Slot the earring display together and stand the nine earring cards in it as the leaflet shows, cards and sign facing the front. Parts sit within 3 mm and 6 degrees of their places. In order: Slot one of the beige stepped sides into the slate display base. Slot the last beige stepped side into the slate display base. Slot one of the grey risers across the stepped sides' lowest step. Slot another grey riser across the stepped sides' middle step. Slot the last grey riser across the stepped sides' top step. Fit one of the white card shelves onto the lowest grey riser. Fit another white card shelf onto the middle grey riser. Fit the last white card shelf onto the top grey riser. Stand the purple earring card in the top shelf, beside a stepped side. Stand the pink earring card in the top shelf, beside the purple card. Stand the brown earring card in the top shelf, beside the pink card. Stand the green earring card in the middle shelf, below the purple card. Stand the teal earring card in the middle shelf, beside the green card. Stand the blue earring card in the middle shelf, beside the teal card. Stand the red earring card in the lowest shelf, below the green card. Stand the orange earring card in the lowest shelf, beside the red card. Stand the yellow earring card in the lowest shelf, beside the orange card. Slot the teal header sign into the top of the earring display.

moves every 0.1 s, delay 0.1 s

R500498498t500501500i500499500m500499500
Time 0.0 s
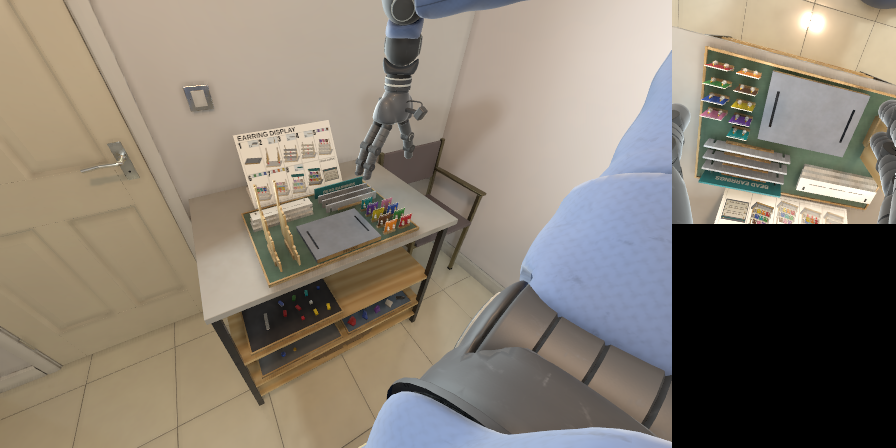C539 R536576417500600499422500438152t500408677i515590678m485590678e622471353 E462539

Rt500509500i500491500m500491500
R500497499t500512500i500488500m500488500e497494497
Rt500511500i500489500m500489500e496492496
R499497498t500509499i500490499m500490499
Rt500507500i500489500m500489500
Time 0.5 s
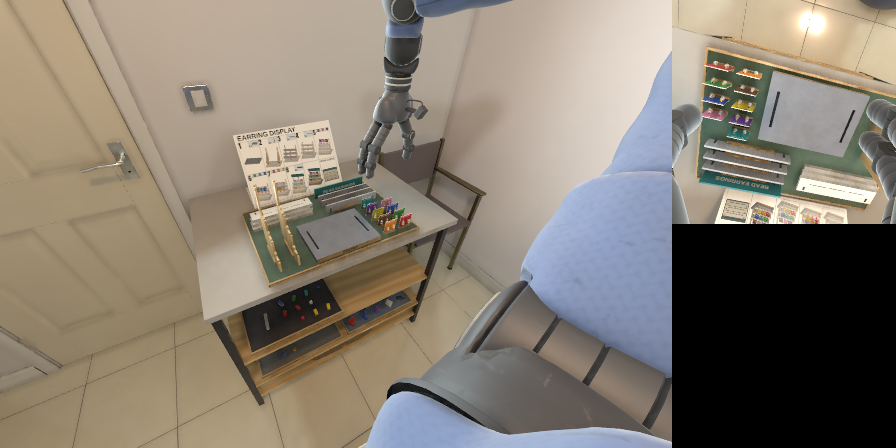C539 R536576417500600499422500438137t500420677i515578679m485578679e621469351 E462539

Rt500506500i500489500m500489500
Rt500506500i500489500m500489500
Rt500507500i500489500m500489500
R499497498t500507500i500489500m500489500
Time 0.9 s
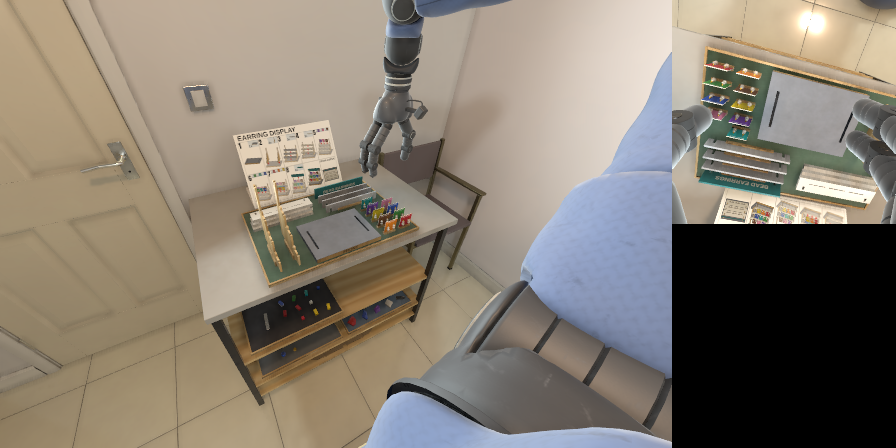C539 R536576417500600499422500438116t500428677i515566678m485566678e621468351 E462539

R499496497t500508500i500489500m500489500
Rt500508500i500489500m500489500
R500498497t500509500i500488500m500488500
Rt500509500i500488500m500488500
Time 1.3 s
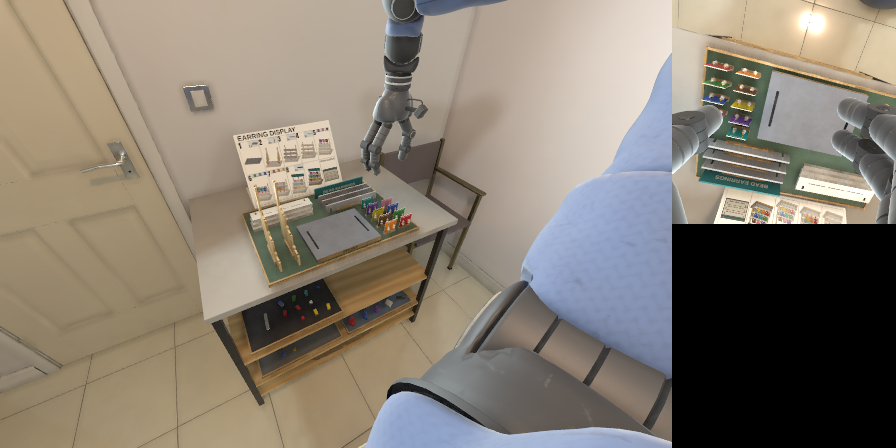C539 R536575417500600499422500438093t500437677i515553678m485553678e621468351 E462539

Rt500509500i500488500m500488500
Rt500509500i500488500m500488500
Rt500511500i500488500m500488500
Rt500511500i500487500m500487500 B500500501
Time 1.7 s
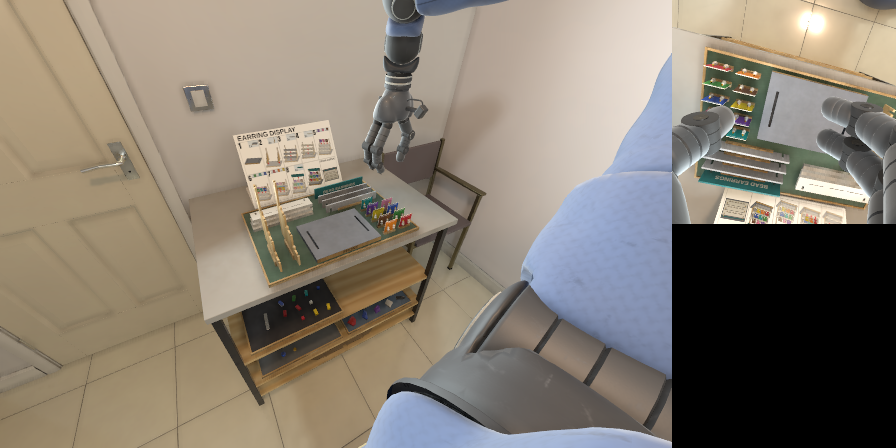C539 R536575417500600499422500438069t500448677i515539678m485539678e621468351 E462539

Rt500512500i500487500m500487500 B496504508
Rt500512500i500487500m500487500 B490509522
Rt500513500i500494500m500494500 B484515538
Rt500513500i500494500m500494500 B478520551
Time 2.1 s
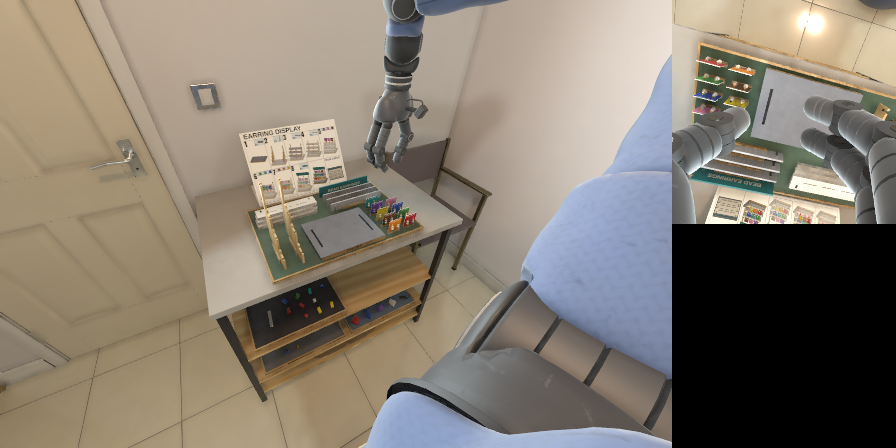C539 R536576416500600499422499438040t500461677i515524679m485524679e621468350 E462539

Rt500513500 B473524561
Rt500503499i500496499m500496499 B471527567
Rt500511496i500490497m500490497 B470527569
Rt500503499i500498499m500498499 B471526566
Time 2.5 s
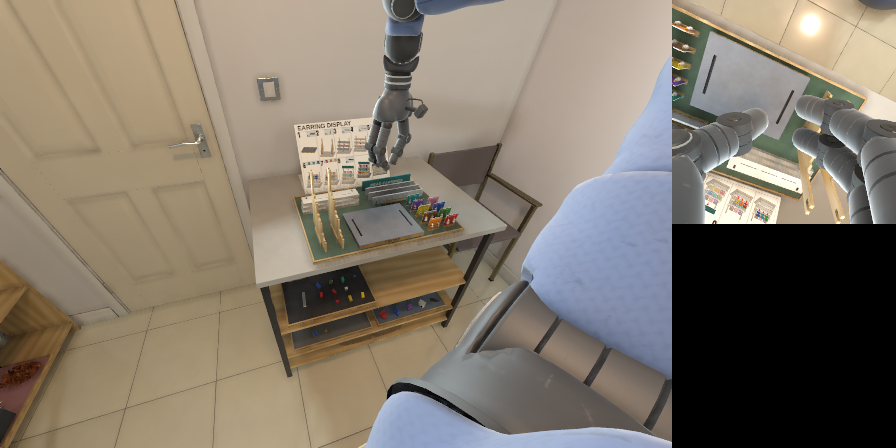C539 R536575416500600499422500438021t500475677i515518678m485518678e621468350 E462539

Rt500512497i500494498m500494498 B474524560
Rt500499502i500505501m500505501 B479519549
Rt500501500i500500499m500500499 B485514536
Rt500497502i500505501m500505501 B492508520
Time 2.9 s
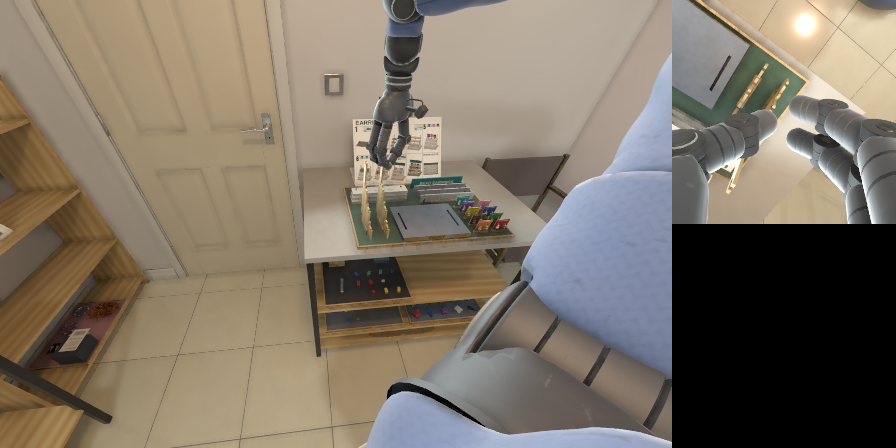C538 R536575417501600499422500438007t500484675i515513677m485513677e622468352 E462539

Ri500503501m500503501
hold
hold
hold
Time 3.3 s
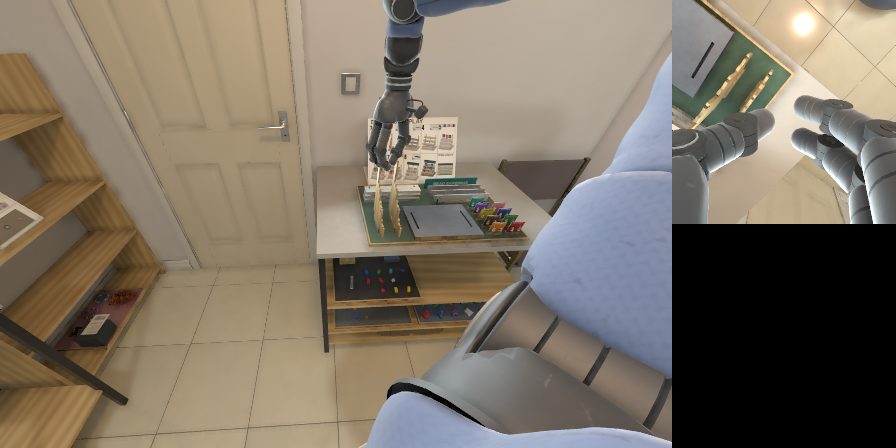C539 R536576417500600499422500438015t500481676i515518678m485518678e621468351 E462539

hold
hold
hold
hold
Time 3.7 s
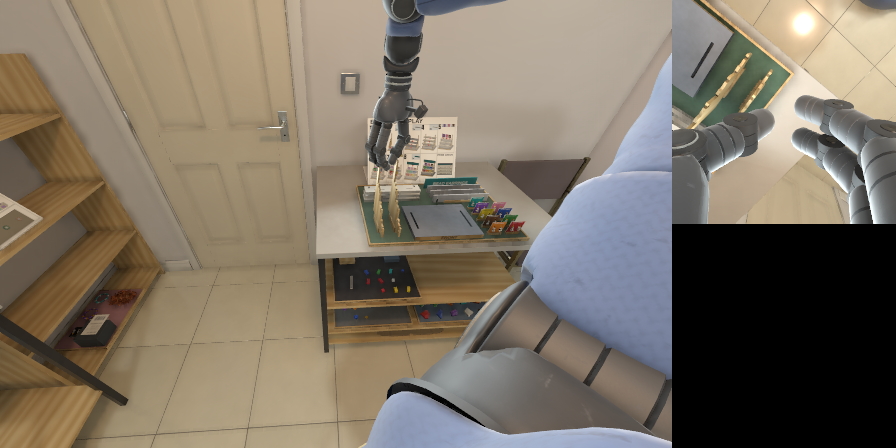C539 R536575417500600499422500438015t500480676i515518678m485518678e621468351 E462539

E491496
E468486
E439473
E418464
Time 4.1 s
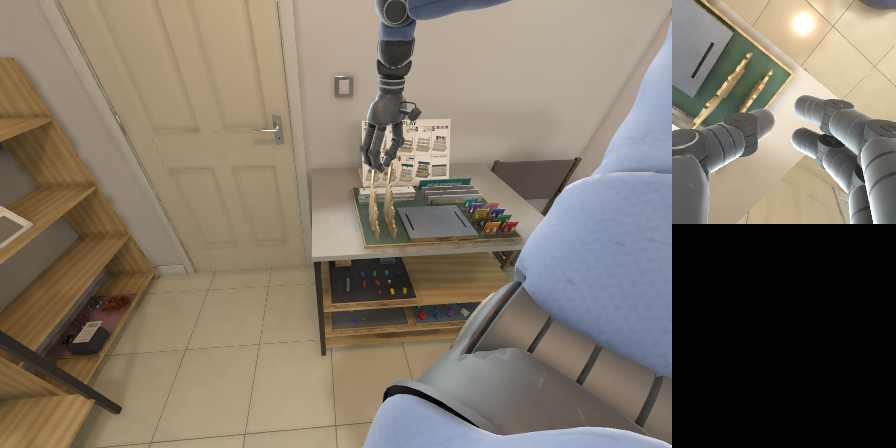C538 R528576418500600499424500435015t500480676i515518678m485518678e616469355 E460538

R500498498 E417463
E439473
hold
hold
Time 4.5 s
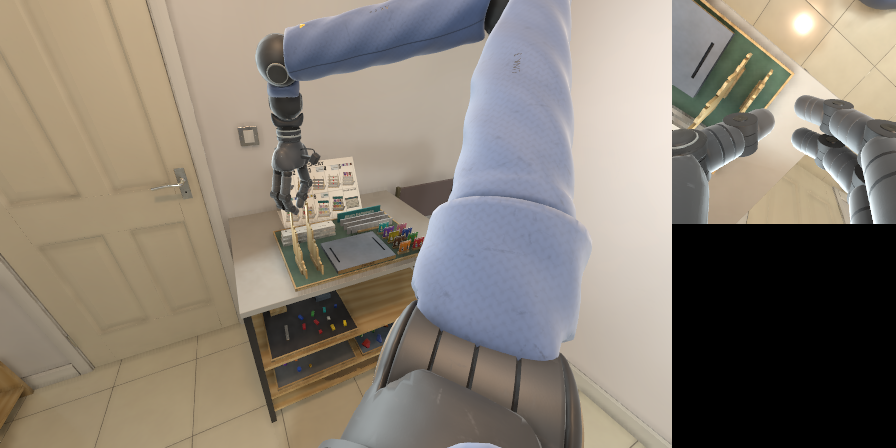C529 R466579415501600499449500414015t500480676i515518678m485518678e570471384 E441530

hold
hold
hold
hold
R503503499505504503500e509500496
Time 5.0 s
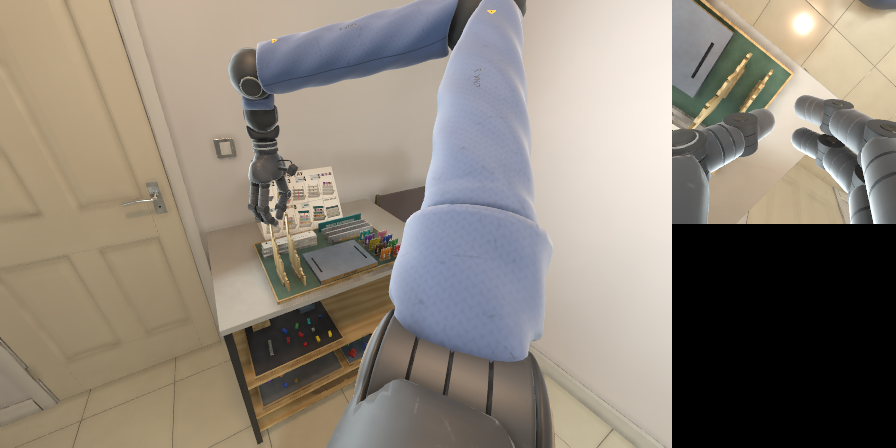C528 R458579413501600499454500411015t500480676i515518678m485518678e562472387 E438528

R505508500510509505500e519499492
R508512501512511507500e525509497
R509518503512511508500e529521504
R511524505512510509500
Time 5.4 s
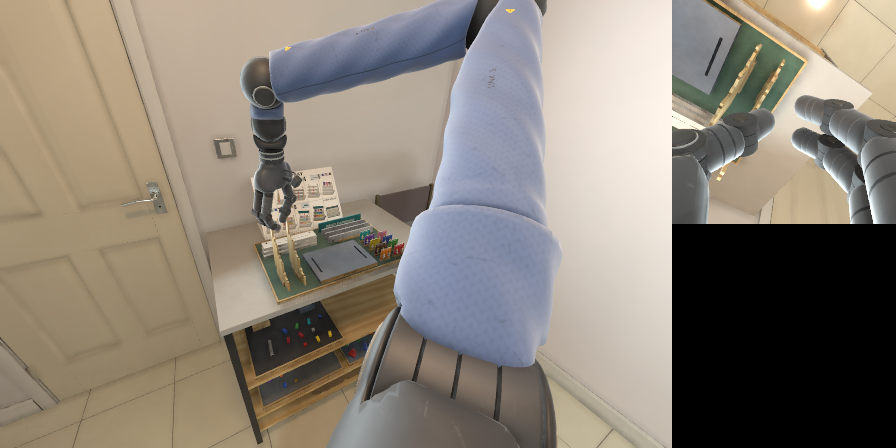C528 R460584414494599513442507419015t500481676i515518678m485518678e569472385 E438528

R512528506512510509500
R513530507511511509500
R514532507511511510500
R514533507511510510500
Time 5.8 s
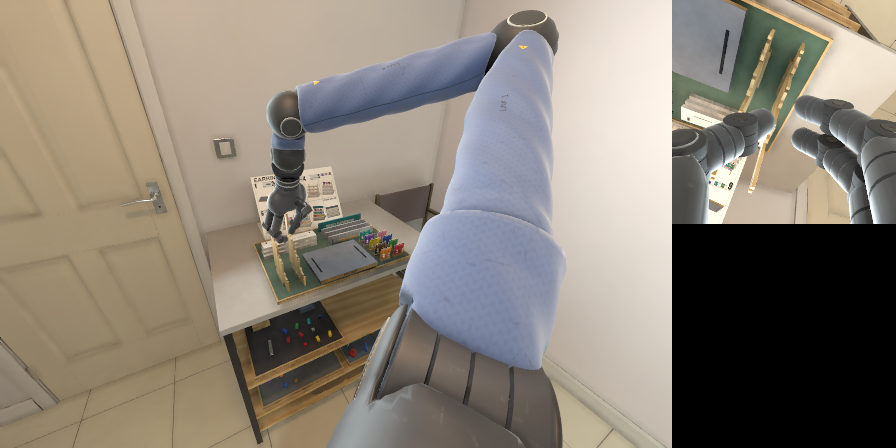C528 R464597418484594531429511430015t500481676i515518678m485518678e580484388 E438528

R514534507511509510500
R513535508511509511500e521530504
R513534509511510511500
R512532509511509512500
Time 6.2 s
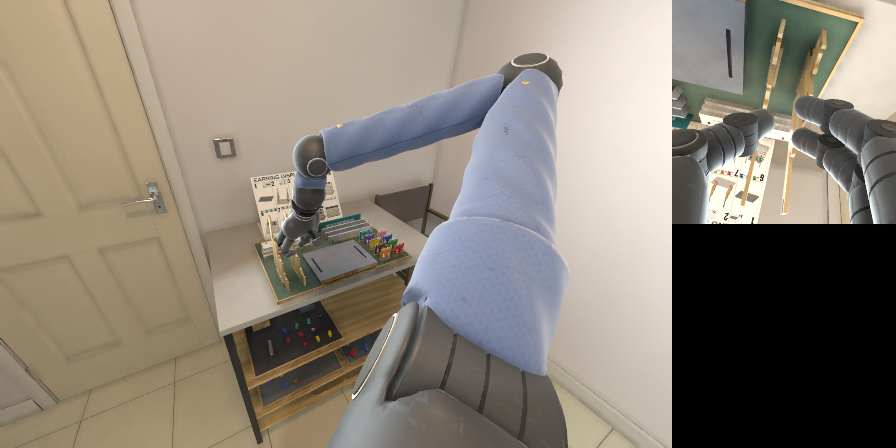C528 R469612423475584548418508443015t500481676i515518678m485518678e590499391 E438528

R510530508510508512500
R507524508508507510500
R503518507506505507500
R501509504
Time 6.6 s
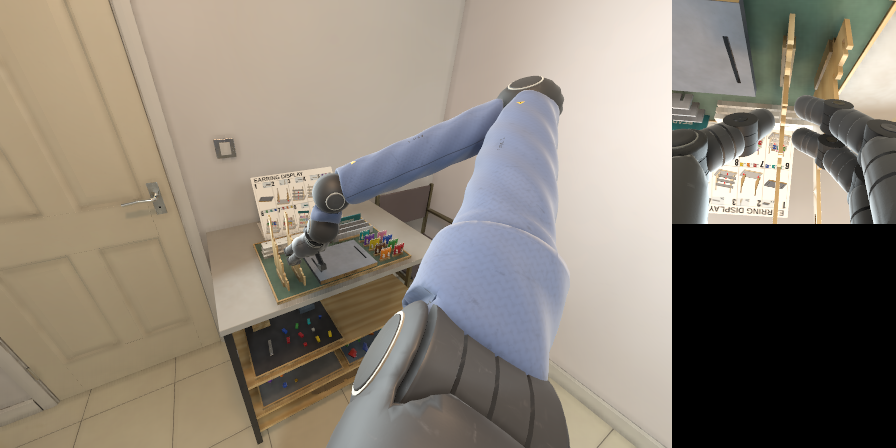C528 R472624428469573561412501453015t500481676i515518678m485518678e595508392 E438528

hold
R500498498
hold
hold
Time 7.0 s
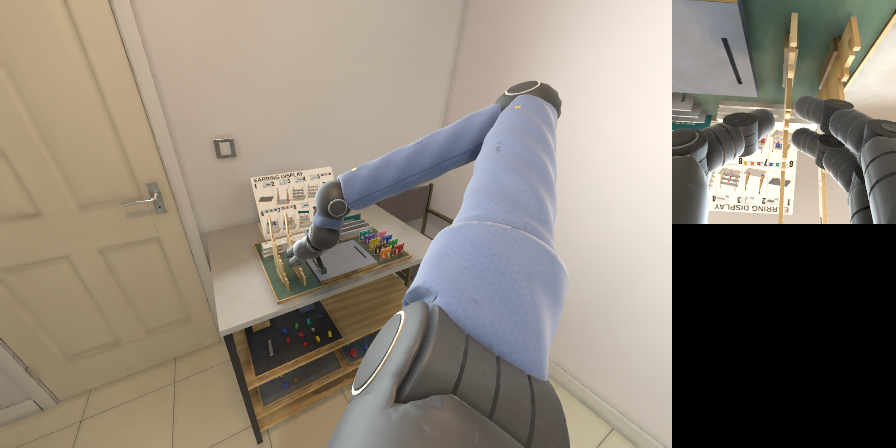C528 R472626428468571562411500454015t500481676i515518678m485518678e596510393 E438528

hold
R499499499
R498499499
hold
hold
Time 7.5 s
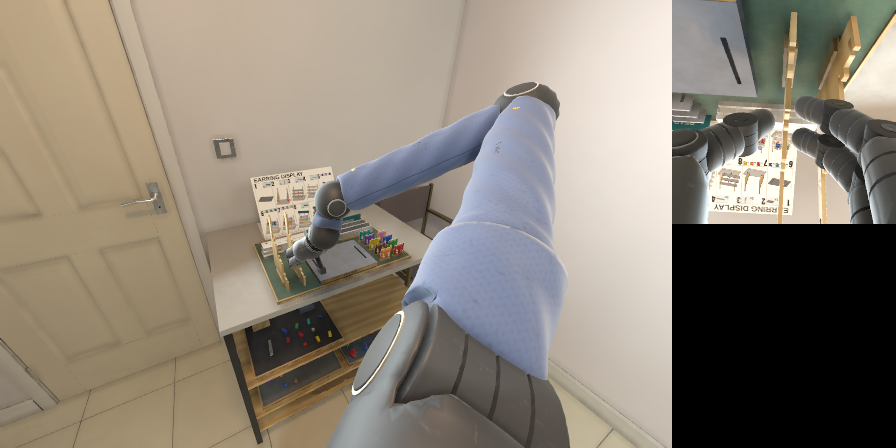C528 R472626429468571562411500454015t500481676i515518678m485518678e595510393 E438528

hold
R495504504500500501500
R491510511
R490515515
R490516515
